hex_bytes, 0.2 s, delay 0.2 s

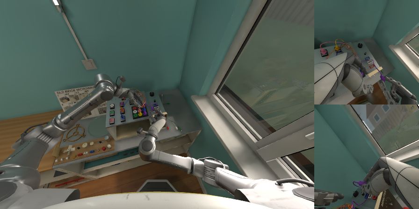R -21 512 394, -34 23 91, 91 -17 38, 1, tips 16 38 135, 17 61 135, 7 48 69, -11 46 61. L -100 480 421, 65 66 -38, -6 -46 -89, 22, tips 14 -24 134, 16 -77 136, 7 -47 81, -11 -44 72. Base. Head 0 49. Camera 1636, 0 75 66, 100 0 0

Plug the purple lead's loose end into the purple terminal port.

800800800800800800FFF80080080080080080080080080080080080082E7E18777AB8A4684CB2800800800800800800800800800800800800800800800800800
